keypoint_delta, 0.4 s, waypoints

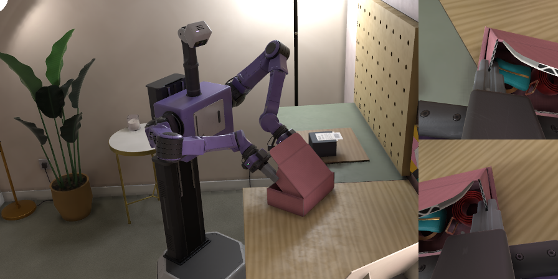R 177 937 1626, 64 56 -54, -65 2 -76, 2. L 320 938 1796, 64 55 -53, -63 -2 -78, 2. Base. Camera 1063, -4 42 91, 100 8 0

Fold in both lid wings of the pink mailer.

R499503501498498496504498503 L499503500503498502497498495 B500500500
